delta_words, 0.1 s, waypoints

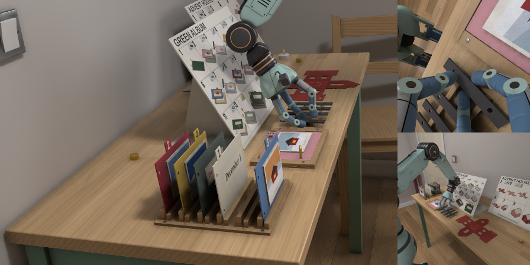R 208 480 1293, 54 82 -20, -77 57 28, 24, tips 0 -20 146, 17 10 146, -17 10 146. Base. Camera 503, -4 35 93, 99 11 0

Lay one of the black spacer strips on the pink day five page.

R away 1 cw 1 tipleft 1 close 24t500509497i487493494m512493494 B500500500
